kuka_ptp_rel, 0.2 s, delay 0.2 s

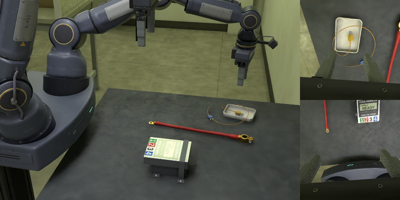R joints -43 29 6 80 -16 86 52, 375 46 386, 0 0 -100, 0 -100 0, 110. L joints 8 63 4 38 -24 78 -13, 667 303 154, 0 0 -100, -20 -98 0, 50. Torso joints 581. Base. Camera 606 -968 746, -19 86 -48, 98 21 0

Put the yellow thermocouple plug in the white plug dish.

END
